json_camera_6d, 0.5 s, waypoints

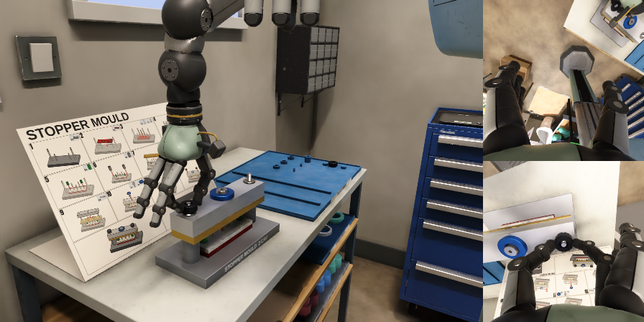R -96 72 667, 0 95 31, -67 23 -71, 24, tips 0 -21 144, 23 88 140, 0 21 145, -23 89 140. L 44 -149 368, -1 95 31, 15 -31 94, 126, tips 0 76 145, 23 -74 147, 0 -74 147, -23 -74 147. Base. Camera 418, 1 -95 -31
{"right": {"position": [-0.096, 0.072, 0.667], "rotation": [0.743, 0.214, -0.634, -0.669, 0.231, -0.707], "gripper": 0.024, "thumb": [0.000, -0.021, 0.144], "index": [0.023, 0.088, 0.140], "middle": [0.000, 0.021, 0.145], "ring": [-0.023, 0.089, 0.140]}, "left": {"position": [0.044, -0.149, 0.368], "rotation": [-0.988, -0.053, 0.145, 0.154, -0.306, 0.940], "gripper": 0.126, "thumb": [0.000, 0.076, 0.145], "index": [0.023, -0.074, 0.147], "middle": [0.000, -0.074, 0.147], "ring": [-0.023, -0.074, 0.147]}, "base": [0.000, 0.000, 0.000]}

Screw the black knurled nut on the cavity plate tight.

{"right": {"position": [-0.097, 0.072, 0.667], "rotation": [0.616, 0.249, -0.747, -0.788, 0.192, -0.585], "gripper": 0.009, "thumb": [0.000, 0.008, 0.130], "index": [0.023, 0.078, 0.145], "middle": [0.000, -0.021, 0.121], "ring": [-0.023, 0.081, 0.144]}, "left": {"position": [0.044, -0.149, 0.368], "rotation": [-0.988, -0.052, 0.145, 0.154, -0.306, 0.939], "gripper": 0.126, "thumb": [0.000, 0.076, 0.145], "index": [0.023, -0.074, 0.147], "middle": [0.000, -0.074, 0.147], "ring": [-0.023, -0.074, 0.147]}, "base": [0.000, 0.000, 0.000]}
